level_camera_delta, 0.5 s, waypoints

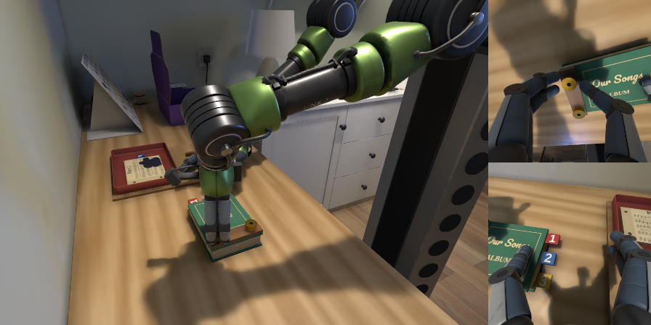R -101 371 585, -68 56 -47, -61 -9 78, 119, tips 0 -69 146, 12 68 147, -12 68 147. L -42 361 409, 0 100 -8, -7 8 99, 29, tips 0 24 146, 12 -23 146, -12 -23 146. Base. Camera 423, 1 47 88, 100 -2 0

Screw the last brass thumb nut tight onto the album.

R502510502506500502485t500504501i500500500m500500500 L498501498500361500501t500500500i500500499m500500500 B500500500
